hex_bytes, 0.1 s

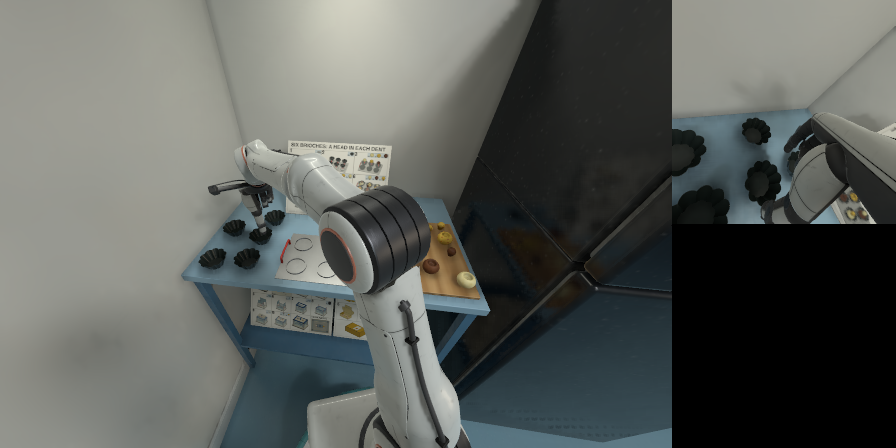R -275 487 624, 2 100 -1, -50 2 87, 64, tips 21 8 177, 21 125 178, 9 62 105, -14 57 94, -30 55 84. Base. Head -10 39. Camera 1441, 0 63 78, 100 0 0

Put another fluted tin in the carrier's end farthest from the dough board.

8038058047FE7FD7F8882800800800800800800800800800800800800800800800800800800800800
